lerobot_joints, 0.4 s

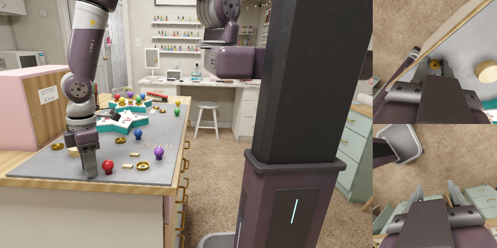R joints 13 22 34 113 0 11 -90, 348 -257 179, 0 0 -100, 98 -22 0, 63. L joints 116 57 36 69 0 18 3, -115 557 26, 0 0 -100, 87 49 0, 37. Torso joints 869. Base. Camera -646 351 348, 93 -10 -35, -10 -100 2
{"right_j1.pos": 13.5, "right_j2.pos": 21.7, "right_j3.pos": 34.0, "right_j4.pos": 113.0, "right_j5.pos": -0.4, "right_j6.pos": 11.2, "right_j7.pos": -90.4, "right_grip.pos": 67, "left_j1.pos": 115.5, "left_j2.pos": 56.9, "left_j3.pos": 35.9, "left_j4.pos": 69.1, "left_j5.pos": 0.5, "left_j6.pos": 18.2, "left_j7.pos": 3.1, "left_grip.pos": 40, "t1.pos": 869.0, "forward.pos": 0.0, "left.pos": 0.0, "turn_left.pos": 0.0}

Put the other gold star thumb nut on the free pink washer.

{"right_j1.pos": 13.5, "right_j2.pos": 21.7, "right_j3.pos": 34.0, "right_j4.pos": 113.0, "right_j5.pos": -0.5, "right_j6.pos": 11.2, "right_j7.pos": -90.3, "right_grip.pos": 67, "left_j1.pos": 115.5, "left_j2.pos": 57.4, "left_j3.pos": 36.0, "left_j4.pos": 68.9, "left_j5.pos": 0.5, "left_j6.pos": 17.9, "left_j7.pos": 3.1, "left_grip.pos": 40, "t1.pos": 869.0, "forward.pos": 0.0, "left.pos": 0.0, "turn_left.pos": 0.0}
